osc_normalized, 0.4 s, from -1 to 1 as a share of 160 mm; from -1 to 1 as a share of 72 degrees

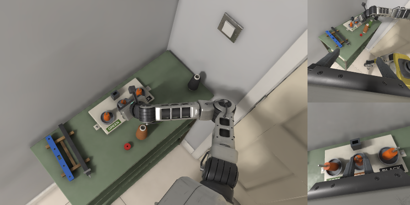R 444 -457 52, 57 -35 -74, -51 -86 1, 23. L 409 73 278, -5 -79 -62, -100 3 4, 110. Camera 270 7 1179, 4 -41 -91, -94 -31 10

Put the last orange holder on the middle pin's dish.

[-0.001, 0.000, -0.004, 0.000, 0.000, 0.000, 0.03, 0.000, 0.000, 0.000, 0.000, 0.000, 0.000, -1.00]
